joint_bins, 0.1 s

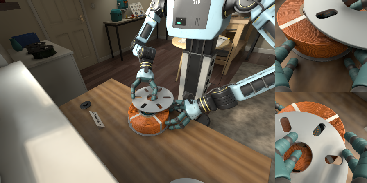R joints 32 19 -55 103 16 -62 106, 531 10 93, 62 41 -67, 66 -74 16, 79, tips 19 -48 131, 19 48 131, -19 49 131, -19 -46 131. L joints 19 56 -49 98 -75 24 -151, 499 140 30, 48 -69 -53, -82 -57 0, 90, tips 18 53 131, 19 -53 131, -19 -53 131, -19 53 131. Torso joints 717. Camera 847 344 478, -52 -61 -60, -71 70 -9

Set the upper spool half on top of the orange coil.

128 128 128 128 128 128 128 182 128 128 128 128 128 128 128 128 128 128 128 128 128 128 128 128 128 128 128 204 128 128 128 128 128 128 128 128 128 128 128 128 128
